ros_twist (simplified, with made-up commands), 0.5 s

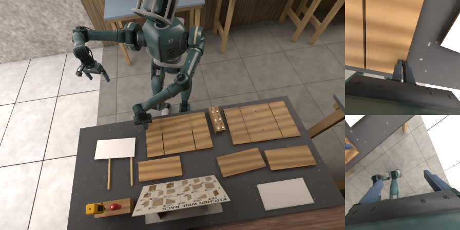R 399 -333 287, 1 1 -100, -1 -100 -1, 110. L 553 -38 36, 0 -1 -100, 35 -94 1, 6. Base. Camera 997 333 1105, -45 -17 -87, -21 97 -8

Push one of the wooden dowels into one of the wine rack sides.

right_twist: {linear: {x: 0.000, y: 0.000, z: 0.000}, angular: {x: 0.00, y: 0.00, z: 0.00}}
right_gripper: {position: 0.110}
left_twist: {linear: {x: 0.001, y: 0.000, z: 0.000}, angular: {x: 0.00, y: 0.00, z: 0.00}}
left_gripper: {position: 0.000}
cmd_vel: {linear: {x: 0.000, y: 0.000}, angular: {z: 0.000}}
